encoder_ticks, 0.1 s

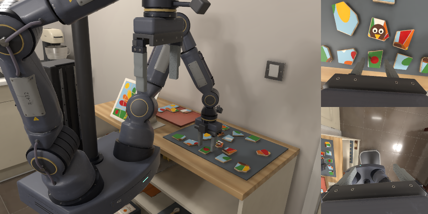R joints -24 11 16 67 -20 115 34, 354 -130 453, 0 0 -100, 0 -100 0, 110. L joints 22 11 -19 129 -25 30 58, 266 392 33, 0 1 -100, 97 -23 0, 56. Torso joints 534. Base. Camera 644 -570 587, -51 79 -35, 84 55 2
1772,2174,2236,2807,1820,3355,2439,110,2296,2174,1835,3517,1761,2384,2707,56,534,0,0,2048

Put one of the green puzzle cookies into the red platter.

1772,2174,2236,2807,1820,3355,2439,110,2297,2180,1834,3517,1761,2378,2708,56,534,0,0,2048
